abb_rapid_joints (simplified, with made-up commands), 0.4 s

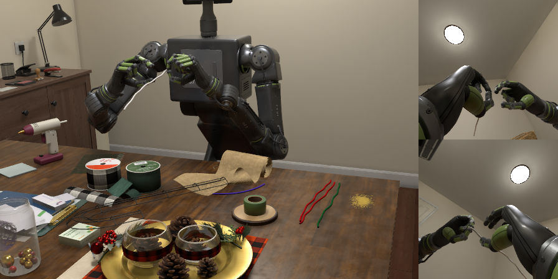R joints 35 30 -28 102 -17 47 94, 430 -37 324, 0 100 1, 1 -1 100, 29, tips 15 24 125, 24 69 125, 6 69 125, -10 40 66, -21 39 60. L joints 12 12 -18 134 75 -19 -39, 407 10 334, 62 -79 0, 0 0 -100, 0, tips 17 -37 106, 19 -49 107, 7 -45 64, -10 -42 58, -22 -41 52. Torso joints 320. Camera 1802 731 580, -88 -37 -29, -38 93 -3
T_ROB_R: MoveAbsJ [35.3,30.4,-28.4,102.0,-17.2,47.1,94.5], v10, fine, tool0;
T_ROB_R: g_MoveTo 29.4;
T_ROB_R: Set_thumb [15.0,24.5,124.6];
T_ROB_R: Set_index [23.9,68.6,125.2];
T_ROB_R: Set_middle [6.0,69.0,125.3];
T_ROB_R: Set_ring [-10.0,40.3,66.1];
T_ROB_R: Set_little [-21.4,39.0,60.1];
T_ROB_L: MoveAbsJ [12.4,11.5,-17.6,134.1,74.8,-18.8,-38.6], v10, fine, tool0;
T_ROB_L: g_MoveTo 0.0;
T_ROB_L: Set_thumb [17.5,-36.6,106.4];
T_ROB_L: Set_index [19.4,-49.3,107.4];
T_ROB_L: Set_middle [6.5,-44.6,64.5];
T_ROB_L: Set_ring [-10.5,-42.5,57.7];
T_ROB_L: Set_little [-21.8,-41.0,52.4];
Set_torso [319.5];

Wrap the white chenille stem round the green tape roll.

T_ROB_R: MoveAbsJ [35.7,31.0,-30.9,103.7,-16.3,42.2,98.6], v30, fine, tool0;
T_ROB_R: g_MoveTo 29.5;
T_ROB_R: Set_thumb [15.2,24.4,124.6];
T_ROB_R: Set_index [23.9,67.8,125.3];
T_ROB_R: Set_middle [6.4,68.9,125.2];
T_ROB_R: Set_ring [-9.6,40.3,66.1];
T_ROB_R: Set_little [-21.1,39.0,60.2];
T_ROB_L: Set_thumb [18.1,-40.8,104.2];
T_ROB_L: Set_index [20.0,-45.4,105.0];
T_ROB_L: Set_middle [6.5,-44.6,64.4];
T_ROB_L: Set_ring [-10.6,-42.7,57.6];
T_ROB_L: Set_little [-21.1,-40.2,53.1];
